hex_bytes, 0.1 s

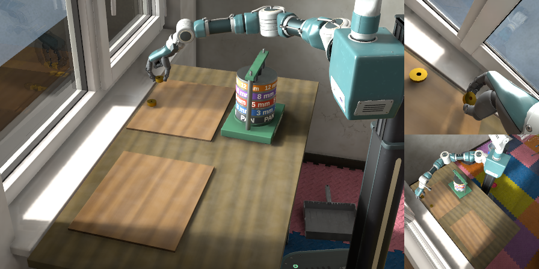R -164 996 1975, 0 100 0, -98 0 20, 27, tips 15 24 124, 24 65 126, 6 66 125, -10 42 56, -22 41 51. Base. Camera 1052, 0 54 84, 100 0 0

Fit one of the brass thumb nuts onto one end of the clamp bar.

7FE801784800800800DEC800800800800800800800800800800800800800800800800800800
